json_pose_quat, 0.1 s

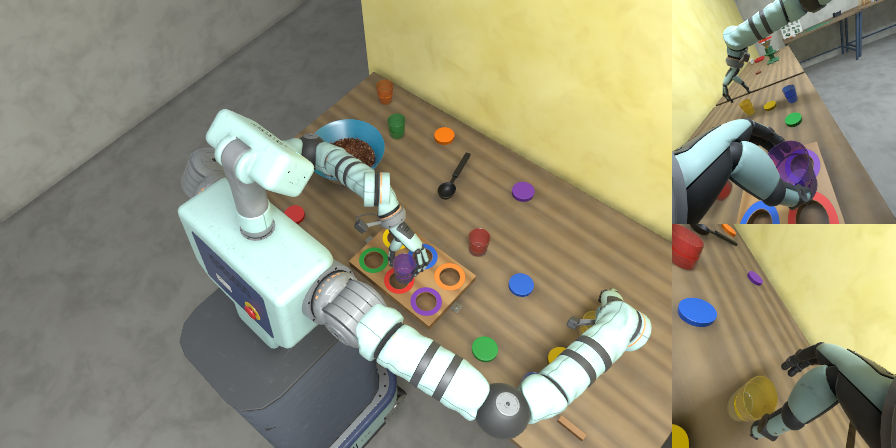R 464 -561 98, 0 0 -100, 94 35 0, 70, tips 13 -2 105, 18 80 105, 4 81 105. L 265 -176 135, -36 -11 -93, -32 95 1, 46, tips 13 -8 105, 18 -66 106, 4 -66 106. Base. Camera -177 -607 1292, 30 46 -83, 70 -70 -13
{"right": {"position": [0.464, -0.561, 0.098], "rotation": [0.002, -0.570, -0.822, 0.001], "gripper": 0.070, "thumb": [0.013, -0.002, 0.105], "index": [0.018, 0.080, 0.105], "middle": [0.004, 0.081, 0.105]}, "left": {"position": [0.265, -0.176, 0.135], "rotation": [0.191, 0.162, -0.968, 0.025], "gripper": 0.046, "thumb": [0.013, -0.008, 0.105], "index": [0.018, -0.066, 0.106], "middle": [0.004, -0.066, 0.106]}, "base": [0.000, 0.000, 0.000]}

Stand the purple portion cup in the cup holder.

{"right": {"position": [0.465, -0.561, 0.098], "thumb": [0.013, -0.002, 0.104], "middle": [0.003, 0.081, 0.105]}, "left": {"position": [0.269, -0.217, 0.125], "rotation": [0.187, 0.183, -0.965, 0.034], "gripper": 0.031, "thumb": [0.013, -0.012, 0.105], "index": [0.018, -0.063, 0.105], "middle": [0.004, -0.065, 0.105]}}
